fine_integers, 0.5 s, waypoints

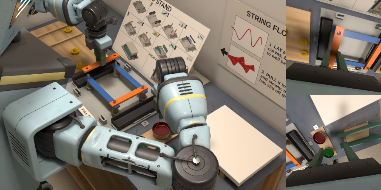R 394 -317 147, 0 0 -100, -33 -94 0, 62. L 467 90 121, 1 0 -100, -14 -99 0, 21. Base. Camera -193 -803 995, 51 51 -69, 71 -71 -1
39362,-31690,14716,-30965,5285,-45,6224,46739,8956,12125,-31307,2238,-136,2070,0,0,0

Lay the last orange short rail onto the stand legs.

39358,-31701,14713,-30962,5287,-43,6224,46772,8709,10629,-31284,2161,-142,1170,7,1,-4
